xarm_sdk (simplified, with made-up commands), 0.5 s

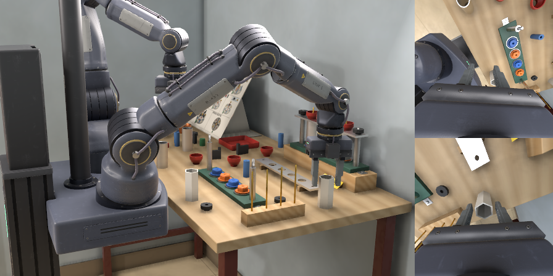R 576 -247 73, -1 0 -100, 94 -33 -1, 52. L 273 88 207, 0 1 -100, 88 -48 0, 44. Base. Camera -245 -1334 549, 39 89 -26, 92 -40 0
right.set_servo_cartesian([576.0, -247.3, 73.2, -179.6, 0.0, 70.4])
right.set_gripper_position(401)
left.set_servo_cartesian([272.6, 88.3, 207.2, -180.0, -0.4, 61.3])
left.set_gripper_position(339)
base.move(0.0, 0.0, 0.0)

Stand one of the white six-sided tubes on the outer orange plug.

right.set_servo_cartesian([576.1, -247.5, 71.5, -179.9, 0.1, 70.4])
right.set_gripper_position(194)
left.set_servo_cartesian([272.5, 88.3, 207.2, -180.0, -0.5, 61.3])
